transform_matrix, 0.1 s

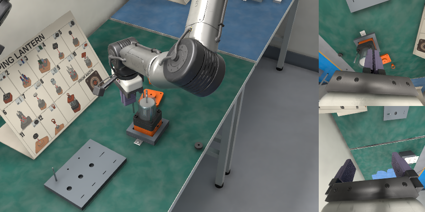R 576 -150 359, 0 0 -100, 0 100 0, 94. L 232 58 163, 0 0 -100, -50 -87 0, 3. Base. Camera 1008 584 1046, -63 -34 -70, -47 88 -1
right matrix: -1.000 0.000 0.000 0.576 0.000 1.000 0.000 -0.150 0.000 0.000 -1.000 0.359; gripper: 0.094
left matrix: 0.866 -0.499 0.004 0.232 -0.499 -0.866 -0.002 0.058 0.004 0.000 -1.000 0.163; gripper: 0.003
base: 0.000 0.000 0.000

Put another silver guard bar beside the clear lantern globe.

left matrix: 0.843 -0.538 0.006 0.226 -0.538 -0.843 -0.002 0.060 0.006 -0.001 -1.000 0.157; gripper: 0.000
